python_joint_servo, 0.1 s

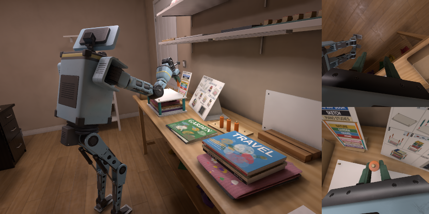R joints 73 17 -14 84 15 -101 19, 673 -312 243, 56 -10 -82, -18 -98 0, 23. L joints 107 66 -65 126 104 -108 -29, 361 299 292, 0 -2 -100, 100 -2 0, 50. Torso joints 468. Base. Camera -669 -1200 535, 73 61 -31, 62 -78 -7
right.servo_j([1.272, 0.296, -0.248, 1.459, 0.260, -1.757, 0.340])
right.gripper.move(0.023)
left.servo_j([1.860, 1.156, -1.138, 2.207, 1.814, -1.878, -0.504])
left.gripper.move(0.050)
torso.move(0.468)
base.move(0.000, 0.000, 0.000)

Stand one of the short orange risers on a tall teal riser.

right.servo_j([1.341, 0.219, -0.295, 1.342, 0.266, -1.700, 0.303])
right.gripper.move(0.000)
